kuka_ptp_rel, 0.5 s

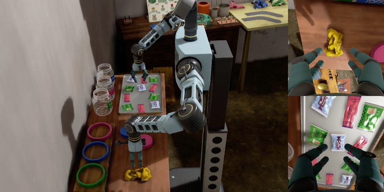R joints 45 84 -77 117 -111 64 23, 350 -373 89, 1 -2 -100, -97 -24 -1, 40, tips 19 -28 131, 19 28 131, -19 28 131, -19 -28 131. L joints 56 91 -85 121 -106 65 -52, 334 382 116, 0 0 -100, 6 -100 0, 66, tips 19 41 131, 19 -41 131, -19 -41 131, -19 41 131. Torso joints 877. Base. Camera 204 1459 1272, 6 -81 -59, -100 -3 -6

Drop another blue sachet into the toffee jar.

R: PTP_REL {A1 -0.83, A2 -0.48, A3 -0.53, A4 -0.78, A5 -0.64, A6 -1.21, A7 0.34}
R: GRIP(40.2)
R: SET_middle({middle_x 0.0, middle_y 1.0, middle_z 0.0})
L: PTP_REL {A1 0.00, A2 0.04, A3 0.00, A4 0.05, A5 -0.01, A6 0.00, A7 0.01}
L: GRIP(66.8)
